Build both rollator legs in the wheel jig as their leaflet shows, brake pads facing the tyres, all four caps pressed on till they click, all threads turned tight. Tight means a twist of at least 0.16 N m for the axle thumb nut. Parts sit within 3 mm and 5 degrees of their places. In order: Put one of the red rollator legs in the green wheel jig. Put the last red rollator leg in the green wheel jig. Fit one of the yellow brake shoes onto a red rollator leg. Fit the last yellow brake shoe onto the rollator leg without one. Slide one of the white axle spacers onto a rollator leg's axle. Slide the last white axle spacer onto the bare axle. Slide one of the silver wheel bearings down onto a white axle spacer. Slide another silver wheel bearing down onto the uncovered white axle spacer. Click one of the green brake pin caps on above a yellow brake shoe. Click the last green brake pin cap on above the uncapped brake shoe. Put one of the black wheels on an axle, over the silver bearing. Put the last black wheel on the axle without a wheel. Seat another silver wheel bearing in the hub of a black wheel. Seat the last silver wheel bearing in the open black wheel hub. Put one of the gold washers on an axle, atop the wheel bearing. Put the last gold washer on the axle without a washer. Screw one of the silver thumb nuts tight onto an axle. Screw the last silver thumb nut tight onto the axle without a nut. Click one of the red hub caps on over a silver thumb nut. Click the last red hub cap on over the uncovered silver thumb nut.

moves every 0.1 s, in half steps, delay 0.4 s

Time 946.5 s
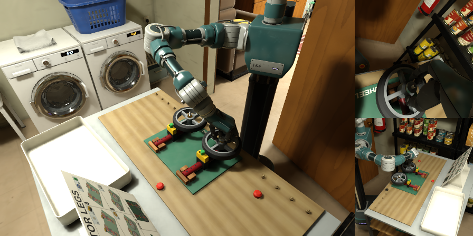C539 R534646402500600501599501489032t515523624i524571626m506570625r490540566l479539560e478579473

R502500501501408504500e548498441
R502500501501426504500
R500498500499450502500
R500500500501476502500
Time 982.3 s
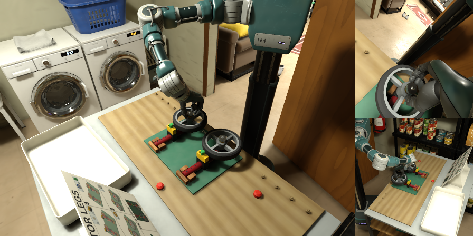C539 R507645440500600500570500571032t515523624i523570625m506570625r490540566l479540559e472565491

hold
R502498501
hold
hold
R502498501
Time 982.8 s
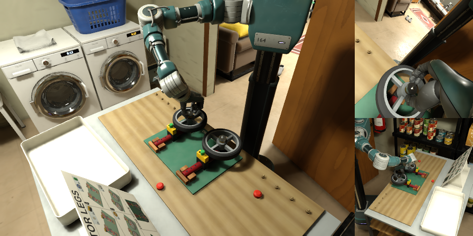C539 R507645441500600501567499574032t515523624i523570625m506570625r490540566l479540559e473565489

hold
Rt500502500i500499500m500499500
R502500499498500501500t500505500i500496500m500496500
R502500499498502499500
Rt500504500i500496500m500496500
R504498499500504500500t500499500i500496500m500496501
R504498499500508500500i500496500
R504500501500514500500i500496500m500496500
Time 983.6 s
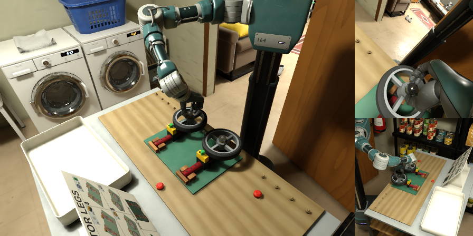C539 R507645441500600501567499574031t515524624i523570625m506570625r490540566l479540559e473565489

R502500501500530500500i500501500m500494500
R502500499500548500500t501503499i500499499m500498499
R500498500498572501500t501511498i499496499m500496498r500500498l500500499e494494558
R500498500498596501500t502517496i499492498m500493496r500500497l500500497
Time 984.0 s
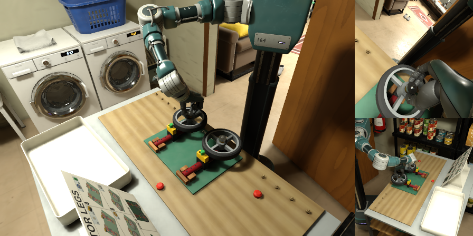C539 R507645440501600500569499572024t515526624i524565625m506565626r490540566l479540559e472565490

R502498499500608500500t502518495i499491497m500490495
R502500501500610500500i499490497m500489495r500500497
R502498501498610501500r500500497l501501498
R501498502498610501500m499489496l501501498e516492599
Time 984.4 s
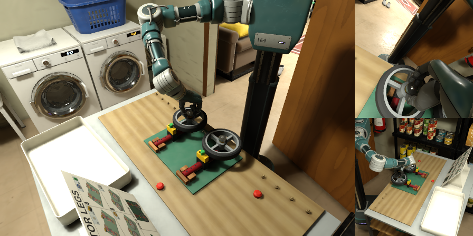C539 R507645440500600500590499544022t515527624i524564625m506564626r490540566l479540559e472565498

R501498502498596501500r500500497l501501498
R502498501498580501500r500500497l500500498
R502500501500572500500
R504500501499566498500t502517495r500501498l500500498
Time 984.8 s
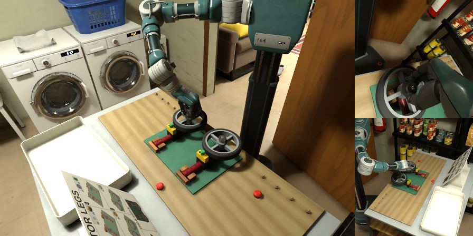C539 R507645440500600501594500467019t514529624i524562625m507563625r490540562l479540556e472565518

R504498501499562498500
R504498501500560500500
R505498503501560502500t503517495m500490496r499501499l500501499
R505500503500562500500
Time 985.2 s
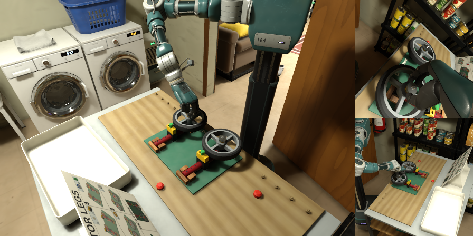C539 R506645440500600501557501418019t515529624i525562625m506563625r491540559l479541553e475564531

R504500501500562500500
R504500501500566500500r500501499
R504500501501580502500
R504498501501594502500e479518427
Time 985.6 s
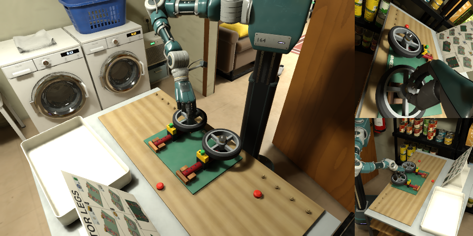C539 R506645440500600501516501401019t514529624i524562625m506563625r490541557l479541552e477565535

R504498501500602500500
R504498501500608500500
R502500501502610501500e493540373
R502500501502610501500
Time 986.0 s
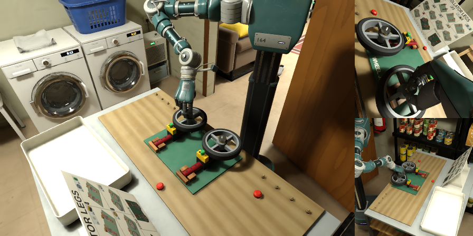C539 R506645440501600500466500406019t514529624i525562625m506563625r490542556l478542551e475567531

R504498501502612501500
R504498501504610501500e517538412
R504498501504584501500e512516438
R504498501502554501500e506500463
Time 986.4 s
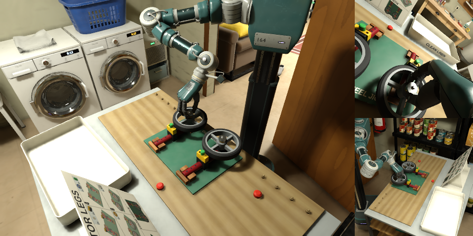C539 R506645440501600499410501456019t514529624i525562625m506563625r490542556l478542551e472574508

R502498501502542499500e503486472
R502498501502544499500e501484475
R504498499502532499500
hold
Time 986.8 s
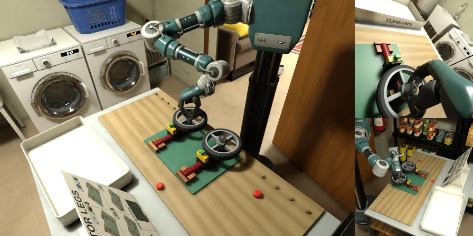C539 R507645440500600499404500528019t514528624i524562625m506563625r490542556l478542551e475581490

Rt504517495i498491497r500501499
hold
Rt504515496i498492498m500492497
R502498501500496500500t501506499i499497499m500497499
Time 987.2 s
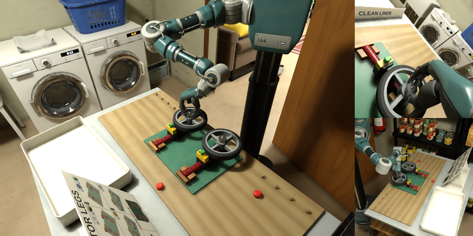C539 R507645440500600499415500553019t514528624i524562625m506563625r490542556l478542551e475579485

R502498501500492500500t499500500i500501500m500501500r500499500
R502498501500482500500t499499500m500501500
R503500503500470500500t499499500i500502500m500502500
R503500503500442500500t500498500i500502500m500502500e491478526
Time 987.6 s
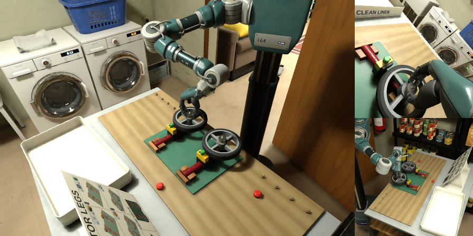C539 R507645440500600500416500555019t515528624i524562625m506563625r490543556l478542551e476579484

R502500501500412500500t500496500i500505500m500505500r500500501
R502498501500394500500t500496500i500505500m500505500r500500503l501498503
R501498504500390500500t500498500r500499503l501498506e487462593
R502498501498390501500t501500500i499502500r500499507
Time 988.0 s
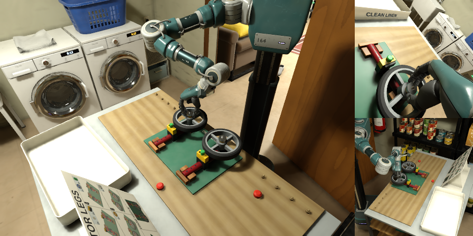C539 R507645440500600500410500543023t514526624i524564625m506565626r490542556l478542551e475578486

R504498501498390501500r500500504l500499502
R504498501498388501500r500500503l500500502
R502498501498390501500r500500502l500500502
R501498502498402499500l500500502
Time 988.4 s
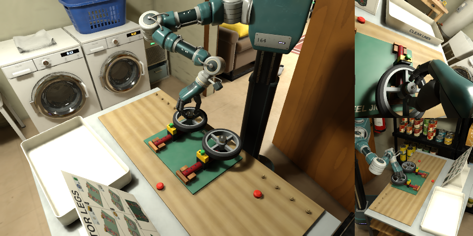C539 R506646441501600501404501474032t514522624i524569625m506570626r490542558l479540554e472571499

R500498500499418498500r499500502l500500502
R501498498498428499500r500500502
R501498498498434499500
R502498499498438499500r500499501
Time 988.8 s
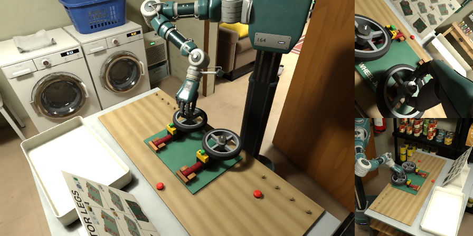C539 R507645441500600501453501412032t515523624i523570625m506570626r490541563l479539557e474566525

R502498499498442499500
R502500499500442500500
R502500499500440500500
R502500499500440500500
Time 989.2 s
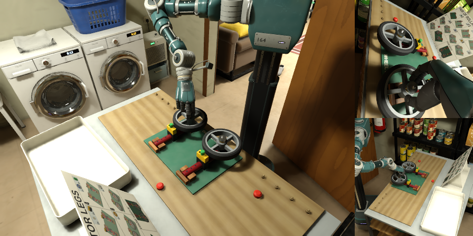C539 R507646441500600501507501400032t515523624i523570625m506570626r490541566l479539559e477564535

R504498499500436500500
R506498500500422500500e489510455
R506498500500406500500
R504500501499396498500
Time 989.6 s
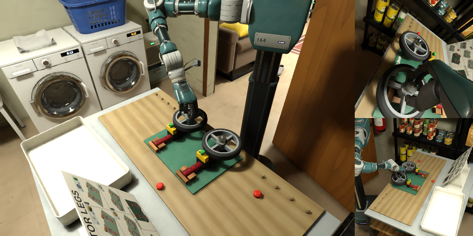C539 R506646441500600501548501412032t515523624i523570625m506570626r490540566l479539559e476563533

R504498499499392498500
R504500501500390500500e492504398
R504498501501390502500
R502498501501404502500
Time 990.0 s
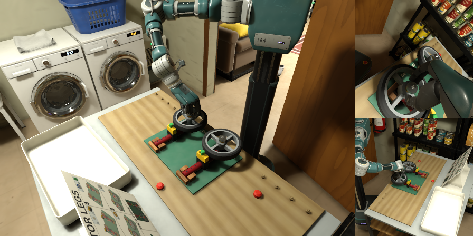C539 R507646441500600501587501452032t515523624i523570625m506570626r490540566l479539559e473565523

R502500501501420502500e505496430
R501500502501436502500
R501498502501448502500
R502500501501468502500
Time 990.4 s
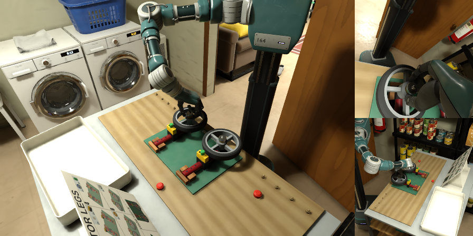C539 R507645440501600500596499529032t515523624i523570625m506570626r490540566l479539559e471566503

hold
hold
R502498501500500500500
R502498501
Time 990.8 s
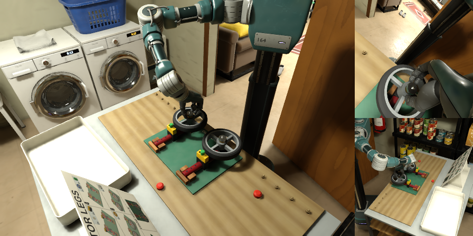C539 R507645441501600500570499571032t515523624i523570625m506570626r490540566l479539559e472565491

Rt500502500i500498500m500497499
Rt500505500i500496500m500494499
R504500499502502501500t500505500i500496500
R504500499502504501500t500505500i500495500m500495500
R504500499500506500500t500504500i500495500m500496500
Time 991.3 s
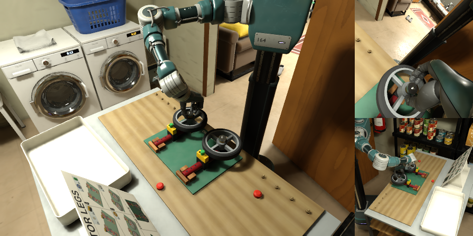C539 R507645441501600500566499575032t515523624i523570625m506570626r490540566l479539559e473565490

R502498501498508501500t500499500i500498500m500498500
R502498501500514500500t500506498i500497499m500498499
R502500501500528500500t501514496i499495498m500495498r500500497l500500497
R502500499500546500500t502520494i499492498m500493497l501500497
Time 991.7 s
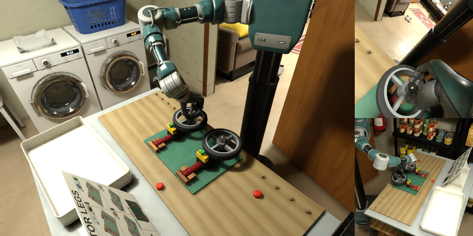C539 R507646440500600501567499574023t515527625i524566625m506565625r490540566l479539559e473565489

R502498501500572500500i498492498m500493497r500500497e494498558
R503498503500596500500i498491498m500492497r500500497l501501498
R503498503499608502500t503516495l501500498
R503500503499610502500t503517495i499490497r500500497l500500498e504494603
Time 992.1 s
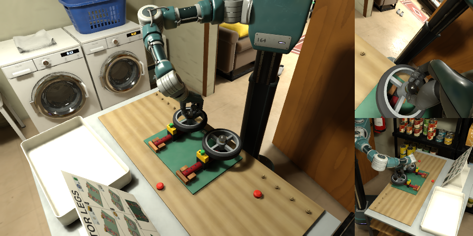C539 R507646440500600501578499562020t514529624i524564625m506563625r490540564l478539558e472566492

R502500501498610501500t504518495r500500497l500500498
R502498501498608501500l500500498
R502498501498596501500i498491497r500501497l500501498
R502500501500582500500
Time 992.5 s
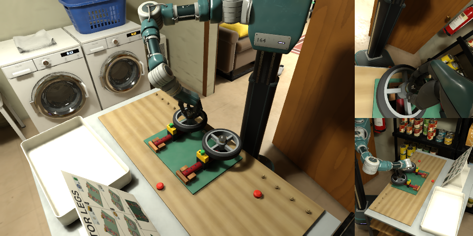C539 R507646440500600501600500497019t514530624i523564626m506563625r490540561l479540555e471566508

R502500501500572500500
R504500501499566502500t504517495r500501499l500501499
R504500501499562502500t504513497i499492498m500494498
R504500501500560500500t503512497i499493498r500501499l500501499
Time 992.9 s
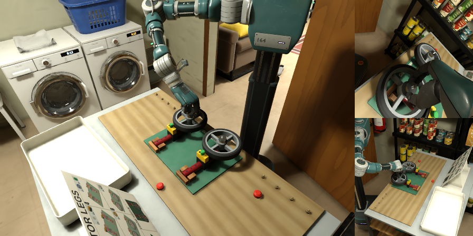C539 R507646440500600501572501430019t514530624i524564625m506563625r490540558l479540553e474565527

R505500503500560500500t503514496i499492498r499501499
R505500503500562500500t503516495i498491497m499493497
R505500503500564500500t504518494i498490497m499492496r499502499
R504500501501570502500
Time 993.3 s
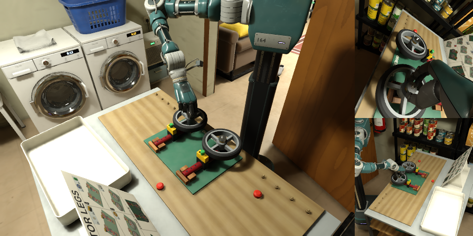C539 R506646440500600501531501405019t515530624i524565625m506563625r490541557l478541552e476565534

R504500501501584502500m500492497
R504500501501596502500e479522425
R504500499501604502500
R502498499501608502500
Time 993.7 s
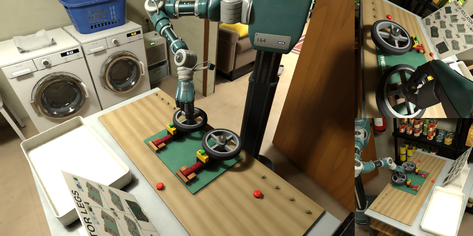C539 R507646441501600501486501401019t515530624i524565625m506563625r490543556l478542551e477566535

R502498499502610501500e496538374
R502500499502612501500
R502498499502612501500
R504498501502604501500e516532418
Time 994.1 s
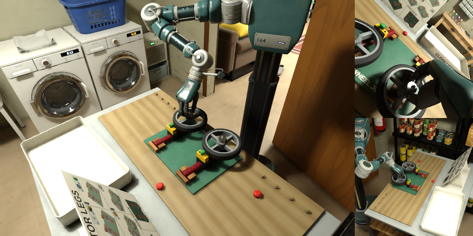C539 R507646441501600500425501434019t516530624i524565625m506563625r489543556l478542551e473571520

R504498501503570503500
R502498501504534501500e505500474
R502498501502516499500
R502498501502512499500t502515496i499491498m500495498e499488490
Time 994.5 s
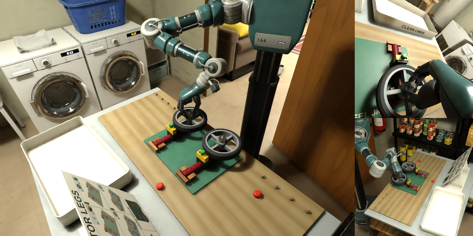C539 R507646441501600499400501508019t516530624i523564625m506562625r489543556l478542551e474580496

R502498501502510501500t502516495i499491497m500494497
R502498501502512501500e500494492
R502498501500526500500m500494498e501490487
R502498501500538500500e501486481
